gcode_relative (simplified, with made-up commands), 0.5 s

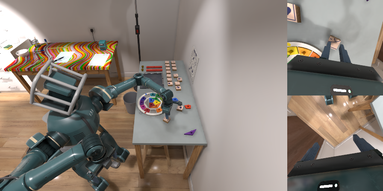R 398 -123 283, 0 0 -100, 0 100 0, 110. L 451 434 68, 9 0 -100, 15 -99 1, 28. Base. Camera 697 -232 967, -40 59 -70, 85 53 -4

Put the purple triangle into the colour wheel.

T2 G91 G1 X113.9 Y-10.7 Z-0.6 A0.7 B-2.5 C9.8 S27.8
